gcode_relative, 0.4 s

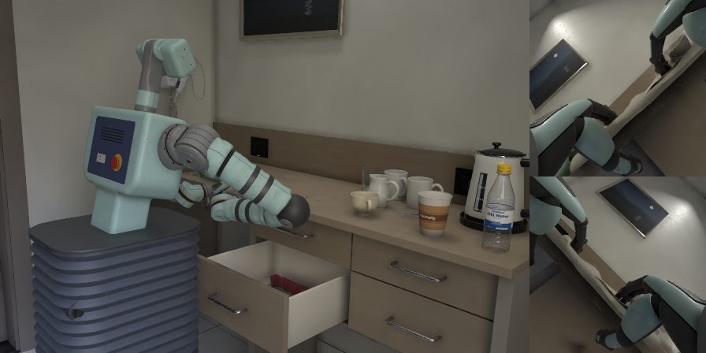R 463 -91 824, 78 11 -61, 61 7 79, 50, tips 13 10 104, 18 72 105, 4 73 105. L 472 40 825, 78 -12 -61, -61 7 -79, 57, tips 13 -4 105, 18 -75 106, 4 -72 106. Base. Camera -674 -1306 1259, 67 71 -20, 73 -69 2

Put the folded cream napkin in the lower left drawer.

T1 G91 G1 X0.2 Y0.7 Z4.2 A0.0 B-0.5 C0.0 S37.0
T1 M100 (thumb) 0.0 4.0 0.0
T1 M100 (index) 0.0 -3.6 0.0
T1 M100 (middle) 0.0 -5.1 0.1
T2 G91 G1 X-2.1 Y0.0 Z3.9 A0.0 B-0.4 C0.0 S46.8
T2 M100 (thumb) 0.0 -2.2 0.0
T2 M100 (index) 0.0 2.5 0.0
T2 M100 (middle) 0.0 5.1 0.1
